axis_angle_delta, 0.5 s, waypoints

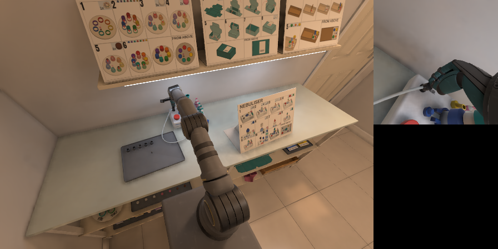R 727 -13 112, 1 0 -100, 98 -18 1, 0, tips 14 40 101, 20 45 105, 5 41 102. Base. Head -19 49. Camera 13 134 735, 63 -21 -75, -32 -95 0

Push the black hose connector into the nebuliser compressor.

position: -0.1 -0.1 -1.5; rotation: -0.20 0.96 -0.18 0.4; thumb: -0.1 -0.4 0.2; index: 0.0 -0.2 -0.1; middle: 0.0 0.0 0.1
base: 0.0 0.0 0.0
head: 0.3 0.0
